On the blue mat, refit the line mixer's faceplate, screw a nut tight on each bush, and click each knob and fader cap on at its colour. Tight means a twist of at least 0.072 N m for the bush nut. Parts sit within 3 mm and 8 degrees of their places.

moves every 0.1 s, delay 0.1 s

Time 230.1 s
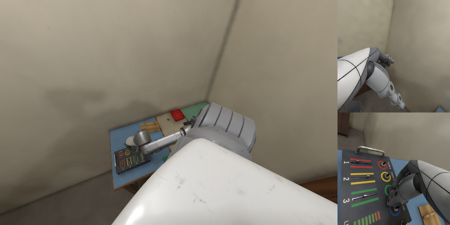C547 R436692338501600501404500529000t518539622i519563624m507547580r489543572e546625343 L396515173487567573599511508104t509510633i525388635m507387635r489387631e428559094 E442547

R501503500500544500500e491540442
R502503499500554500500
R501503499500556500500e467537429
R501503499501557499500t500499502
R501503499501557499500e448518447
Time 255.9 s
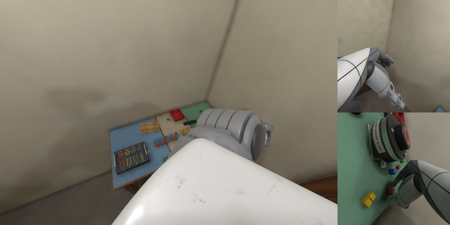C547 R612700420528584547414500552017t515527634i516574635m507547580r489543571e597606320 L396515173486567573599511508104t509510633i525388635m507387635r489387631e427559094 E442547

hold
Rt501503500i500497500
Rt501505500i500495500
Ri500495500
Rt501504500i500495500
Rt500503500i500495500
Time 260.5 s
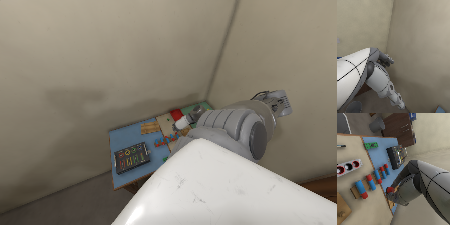C547 R508674371465584542425501434005t516535634i517564635m507549567r489547560e604578336 L396515173486567573599511508104t509510633i525388635m507387635r489387631e428559094 E442547

R453499479499484500500t502520493
R453499480499484500500t502520493
R453499480499484500500t502520493
R453499480499484500500t502520493
R453499480499484500500t502520493
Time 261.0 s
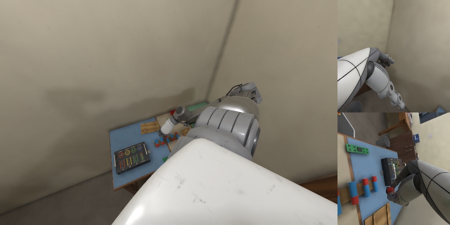C547 R482673359454584529447501415005t516535634i517564635m507549567r489547560e587581353 L396515173486567573599511508104t509510633i525388635m507387635r489387631e428559094 E442547

R453499480499484500500t502520493e457515523
R453499480499484500500t502520493e455518519
R452499479500484500500t502520493
R452499479500484500500t502520493
R453499480499485500500t502520493
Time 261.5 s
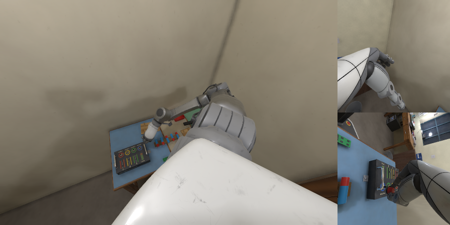C547 R456674347447584514475501403005t516535634i517564635m507549567r489547560e563588365 L396515173486567573599511508104t509510633i525388635m507387635r489387631e428559094 E442547

R453499480499485500500t502520493
R453498479500485500500t502520493
R454499479500484500500t502520493
R455502481500484500500t502520493
R459508482500486499500t502520493
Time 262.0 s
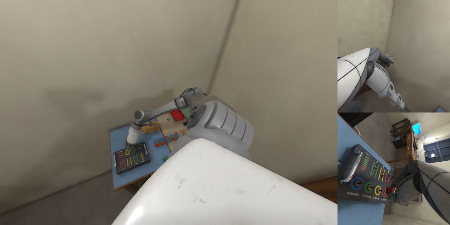C547 R430674335445584498504500400005t516535634i517564635m507549567r489547560e534597368 L396515173486567573599511508104t509510633i525388635m507387635r489387631e428559094 E442547

R466517485500487499500t502520493
R476518490500489500500t502520493
R488511494500494501500t502520493
R496504498t502520493
R501501500501500500500t502520493
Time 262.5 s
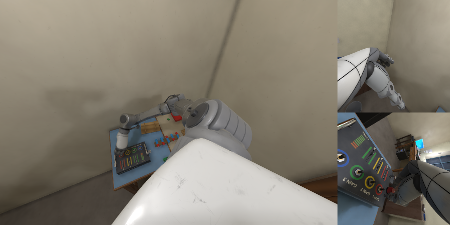C547 R416681329447584487523499403005t516535634i517564635m507549567r489547560e512605363 L397515173487567573599511508104t509510633i525388635m507387635r489387631e429559094 E443547

Rt502520493
R502499500500500500500t502520493
Rt502520493
Rt502520493
Rt502520493
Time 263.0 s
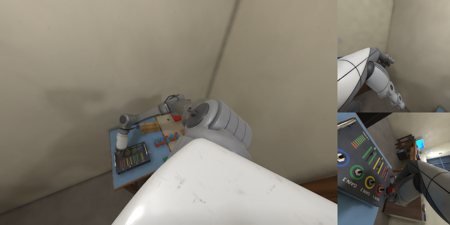C547 R416681329447584487523500403005t516535634i517564635m507549567r489547560e512605363 L396515173487567573599511508104t509510633i525388635m507387635r489387631e429559094 E442547

Rt502520493
Rt502520493
R502500501t502520493
Rt502520493
Rt502520493
Rt502520493
Rt502520493
Rt502524491i504477491
R502500499t503528488i505473487
R502502499t503529488i505472487
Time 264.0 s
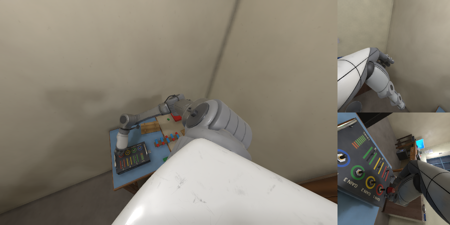C547 R416681329447584487523500403005t516535634i517564635m507549567r489547560e512605363 L396515173487567573599511508104t509510633i525388635m507387635r489387631e429559094 E442547

R502504499t503530487i506470486
R502505499t503530487
R501505500t503530487
R501505500t503530487
R501505500t504530487
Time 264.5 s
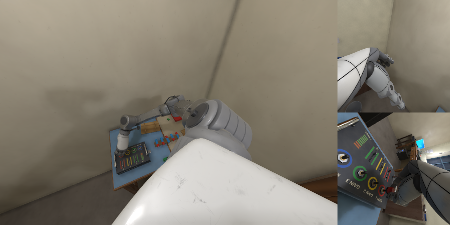C547 R417684329447584487523500403004t516536634i517564635m507549567r489547560e512606362 L396515173487567573599511508104t509510633i525388635m507387635r489387631e429559094 E442547

R501505500t504530487
R501505500t504530487
R501505500t503530487
R502505500t503530487
R502505500t503530487
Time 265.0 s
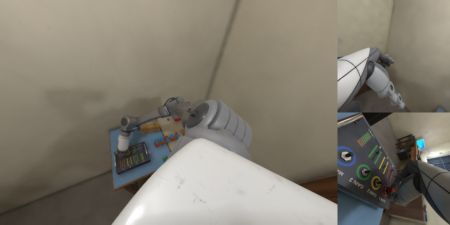C547 R417687328447584487523500403004t516536634i517564635m507549567r489547560e511608361 L396515173487567573599511508104t509510633i525388635m507387635r489387631e429559094 E442547

R502506500t503530487
R502507500t503530487
Rt503530487
R502506500t503529487
Rt503529488
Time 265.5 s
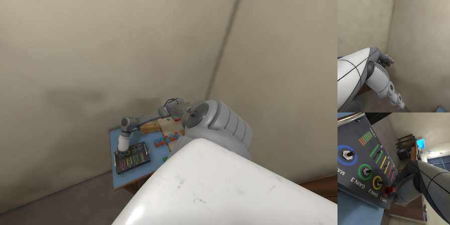C547 R416688329447584487523500403004t516536633i517564635m507549567r489547560e510609361 L396515173487567573599511508104t509510633i525388635m507387635r489387631e428559094 E442547

Rt503529488
R502505500t502520493i504480492
R502501500t501505499i501495499
R502499500t500499500i499500500
Ri499501500
R501499501
R501496500t500500499i500500499
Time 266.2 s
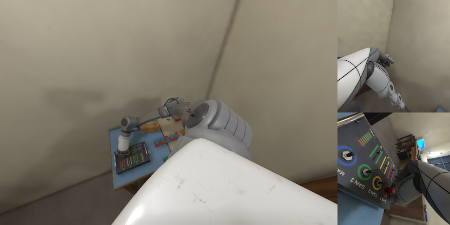C547 R417687328447584487523500403007t516534634i517566636m507549567r489547560e511608361 L396515173487567573599511508104t509510633i525388635m506387635r489387631e429559094 E442547

R501492500t500497499i500503499
R501486500t499492500i500508499m500499505r500498504
R507484504500502500500i500508500r500499506
R525487514500509500500t499496501m500499508r500499507
R541492524499515500500i500501501m500499508r500499506
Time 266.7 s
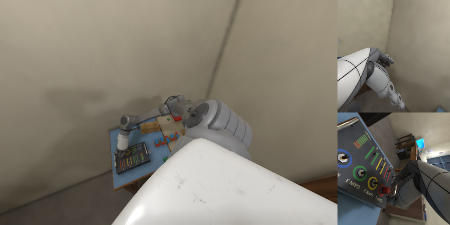C547 R418683329447584488522500402017t515528633i517573635m507548571r489545564e513605363 L396515173487567573599511508104t509510633i525388635m506387635r489387631e429559094 E442547

R548494528499518501500r500499505
R548496527500519501500t500501500r500499503
R546498527500519500500m499501502
R544499527500518500500
R543499526500518500500
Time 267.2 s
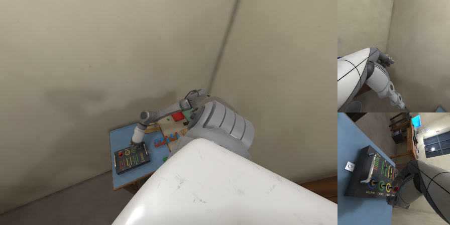C547 R440680344446584506489500401017t515527634i517575636m507547579r489544571e543598366 L396515173486567573599511508104t509510633i525388635m507387635r489387631e428559094 E442547

R544500526500519501500
R544500526500519501500
R544500526500519500500
R544500526500518500500
R544501526501519500500
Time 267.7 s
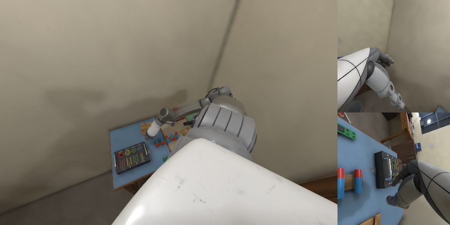C547 R464679359452584524455499411017t515527634i517575636m506547580r489544571e568591361 L396515173487567573599511508104t509510633i525388635m507387635r489387631e428559094 E442547

R543500526501519500500
R543500526501519501500
R543500526501519501500
R543500526501519500500
R543501527501519500500
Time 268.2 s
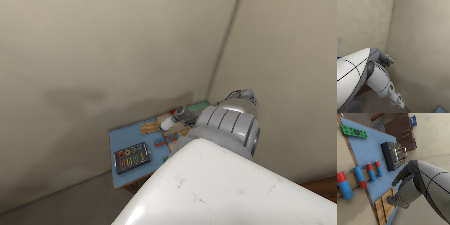C547 R488679375463584539427499432017t515527634i517575636m506547580r489544571e588587349 L396515173487567573599511508104t509510633i525388635m507387635r489387631e428559094 E442547

R542501527501519500500
R542500527501519500500
R542501527501519500500
R542501527500519500500
R542501527500519500500
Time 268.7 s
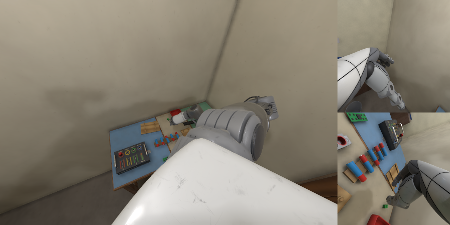C547 R511679391479584550408500461017t515527634i517575636m506547580r489544571e600587336 L396515173487567573599511508104t509510633i525388635m507387635r489387631e428559094 E442547

R541500527501519500500
R541500527501519500500
R542501527501519500500
R542501527501519499500
R541501528500519499500
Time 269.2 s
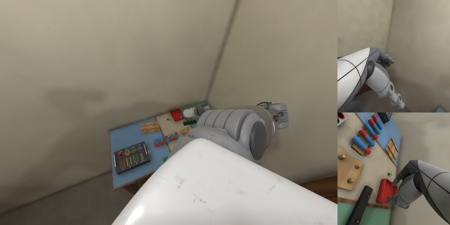C547 R535679406497584554400499495017t515527634i517575636m506547580r489544571e605588328 L396515173486567573599511508104t509510633i525388635m507387635r489387631e428559094 E442547

R541500528500519500500
R541501528501519500500
R541501528501519499500
R541501528500520499500
R541501529500520500500
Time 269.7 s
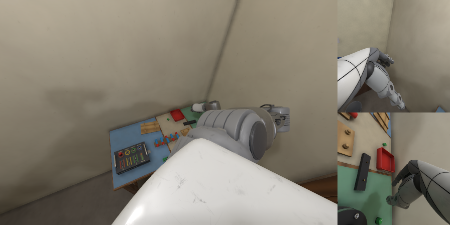C547 R559680422517584551405500531017t515527634i517575636m506547580r489544571e606589326 L396515173486567573599511508104t509510633i525388635m506387635r489387631e428559094 E442547

R540503529501519500500
R540507528501519499500
R540512528500519499500
R539515528500518500500
R536517526501517500500
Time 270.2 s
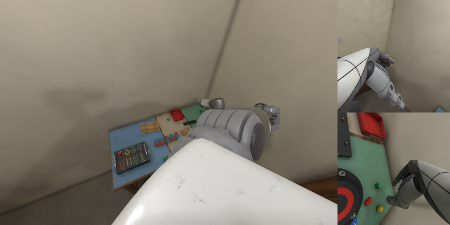C547 R582683437534584542422500562017t515527634i517575636m506547580r489544571e600593331 L396515173486567573599511508104t509510633i525388635m507387635r489387631e427559094 E442547

R530517522501515499500
R518511514500510499500
R507505506500505499500
R501502501
hold
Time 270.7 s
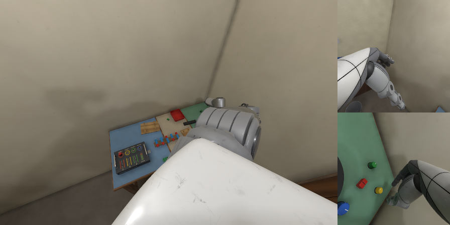C547 R597689447542584534437500578017t515527634i517575636m506547580r489544571e589600338 L396515173486567573599511508104t509510633i525388635m507387635r489387631e428559094 E442547

hold
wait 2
R500499500
R499499499
R498500499
R499500499
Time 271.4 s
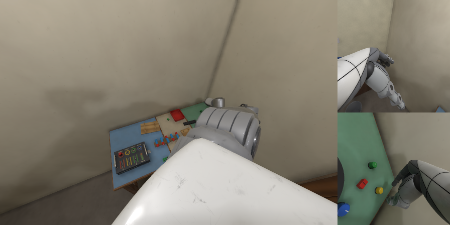C547 R596690447543584534438500578017t515527634i517575636m506547580r489544571e589601338 L396515173486567573599511508104t509510633i525388635m507387635r489387631e428559094 E442547

hold
hold
R500507500
R501516500
R500519500
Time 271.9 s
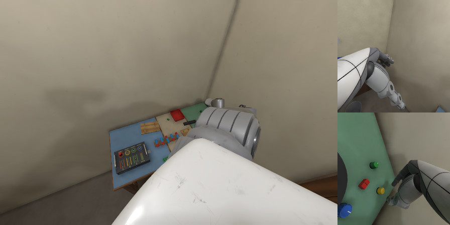C547 R596692447543584534438500578017t515527634i517575636m506547580r489544571e588602339 L396515173486567573599511508104t509510633i525388635m507387635r489387631e427559094 E442547

R500517500
R500513500
R500509499
hold
R500500499
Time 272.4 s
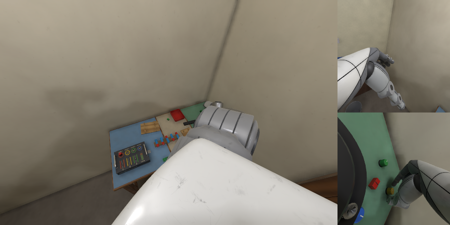C547 R596700447542584534437500578017t515527634i517575636m506547580r489544571e578610340 L396515173486567573599511508104t509510633i525388635m507387635r489387631e428559094 E442547

hold
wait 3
Rt500503500i499495499
R500499499t501504500i500494499
Ri500494500
Rt501503500i500496500
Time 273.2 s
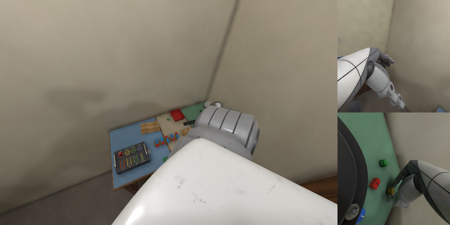C547 R596700447543584534438500578012t515530634i517570635m506547580r489544571e577610340 L396515173486567573599511508104t509510633i525388635m507387635r489387631e428559094 E442547

Rt500503500i500496500
Rt500503500i500495500
Rt500503500i500495500
Ri500497499
Rt501510497i502490496m500500498r500500498
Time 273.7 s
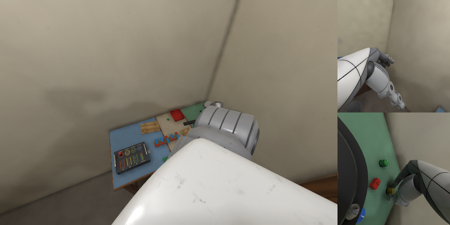C547 R596700447543584534438500578007t516533634i517565636m506547580r489544571e577610340 L396515173486567573599511508104t509510633i525388635m507387635r489387631e428559094 E442547

Rt502518494i503483493m500500496r500500497
R500499499t502521493i503481493r500500497
R500497499t502521493i503481493m500500497r500500497
R501492499t502520493m500500497r500500497
R500484500t502520493m500500497r500500497
